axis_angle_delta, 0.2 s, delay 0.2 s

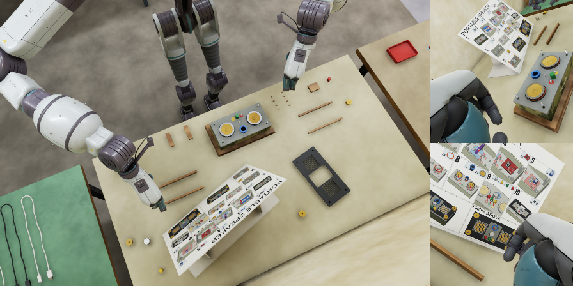R 623 -396 107, -1 1 -100, 100 7 -1, 27, tips 24 24 134, 25 90 136, 9 54 93. L 449 207 176, 1 0 -100, -81 59 -1, 4, tips 24 -41 133, 26 -76 136, 9 -54 93. Base. Camera 861 -262 1185, -29 12 -95, 41 91 -1

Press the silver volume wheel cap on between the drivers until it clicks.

right position: 7.1 -6.1 -3.1; rotation: -0.05 -0.03 -1.00 12.2; gripper: 2.1; thumb: 0.1 0.4 -0.1; index: 0.1 -0.9 -0.2; middle: 0.0 0.0 0.0
left position: -0.2 3.5 1.7; rotation: 0.49 0.77 0.40 0.9; gripper: 0.4; thumb: 0.0 -0.1 0.0; index: 0.0 0.0 0.0; middle: 0.0 0.1 0.0
base: 0.0 0.0 0.0
